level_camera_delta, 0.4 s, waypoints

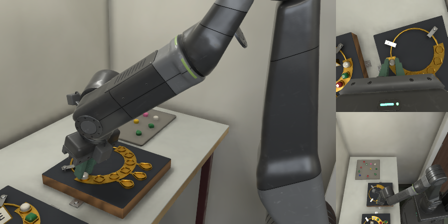R -170 432 605, -29 93 23, 62 0 79, 16. Base. Camera 1286, 2 42 91, 100 -5 0

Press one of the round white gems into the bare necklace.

R501513500500500500484 B500500500
